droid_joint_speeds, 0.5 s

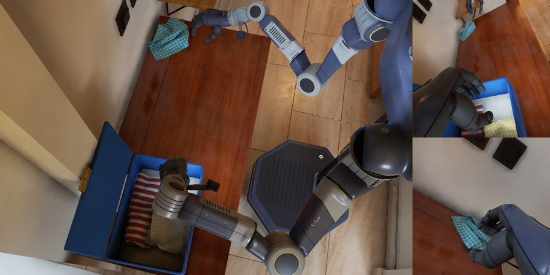R joints -18 21 50 90 27 -56 -40, 595 -286 107, 42 15 -90, 91 -2 42, 40, tips 15 19 124, 21 74 125, 4 75 125, -12 75 122, -28 77 109. L joints 56 69 -66 71 93 -91 -55, 509 292 199, -12 2 -99, -36 93 6, 40, tips 15 -20 124, 21 -74 125, 4 -74 125, -12 -75 122, -28 -77 109. Torso joints 620. Base. Camera 401 558 1233, 7 -37 -93, -97 -23 2

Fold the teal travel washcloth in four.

[-0.25, -0.04, 0.04, -0.04, -0.44, 0.38, 0.46, 0.58, 0.000, 0.000, 0.000, 0.000, 0.000, 0.000, 0.000, 0.000, 0.000, 0.000, 0.000, 0.000, 0.000, 0.000, 0.000, 0.06, -0.14, 0.02, 0.36, -0.10, 0.19, 0.72, 0.58, 0.000, 0.000, 0.000, 0.000, 0.000, 0.000, 0.000, 0.000, 0.000, 0.000, 0.000, 0.000, 0.000, 0.000, 0.000, 0.000, 0.000, 0.000, 0.000]
